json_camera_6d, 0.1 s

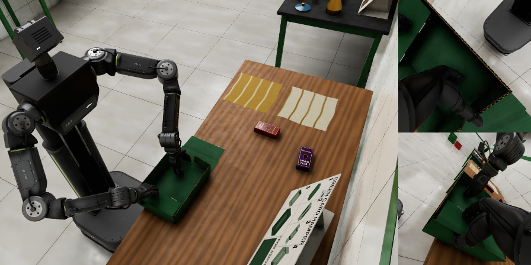R -219 274 1379, 12 61 78, 62 -66 42, 48, tips 12 9 104, 17 70 105, 3 69 105, -10 70 102, -23 72 92. L -84 135 1528, 45 10 89, 29 -96 -4, 81, tips 12 12 103, 17 -85 105, 3 -88 105, -10 -90 102, -23 -87 86. Base. Camera 2075, -7 -66 -75
{"right": {"position": [-0.219, 0.274, 1.379], "rotation": [-0.774, -0.437, 0.458, 0.622, -0.660, 0.421], "gripper": 0.048, "thumb": [0.012, 0.009, 0.104], "index": [0.017, 0.070, 0.105], "middle": [0.003, 0.069, 0.105], "ring": [-0.010, 0.070, 0.102], "little": [-0.023, 0.072, 0.092]}, "left": {"position": [-0.084, 0.135, 1.528], "rotation": [-0.845, -0.280, 0.456, 0.293, -0.955, -0.044], "gripper": 0.081, "thumb": [0.012, 0.012, 0.103], "index": [0.017, -0.085, 0.105], "middle": [0.003, -0.088, 0.105], "ring": [-0.010, -0.090, 0.102], "little": [-0.023, -0.087, 0.086]}, "base": [0.000, 0.000, 0.000]}

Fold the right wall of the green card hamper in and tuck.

{"right": {"position": [-0.220, 0.280, 1.382], "rotation": [-0.779, -0.431, 0.455, 0.619, -0.642, 0.453], "gripper": 0.039, "thumb": [0.012, 0.014, 0.104], "index": [0.017, 0.065, 0.105], "middle": [0.003, 0.064, 0.105], "ring": [-0.010, 0.065, 0.102], "little": [-0.023, 0.067, 0.092]}, "left": {"position": [-0.082, 0.137, 1.536], "rotation": [-0.844, -0.283, 0.456, 0.287, -0.956, -0.063], "gripper": 0.081, "thumb": [0.014, 0.007, 0.105], "index": [0.018, -0.095, 0.102], "middle": [0.003, -0.094, 0.104], "ring": [-0.011, -0.090, 0.102], "little": [-0.024, -0.088, 0.085]}, "base": [0.000, 0.000, 0.000]}
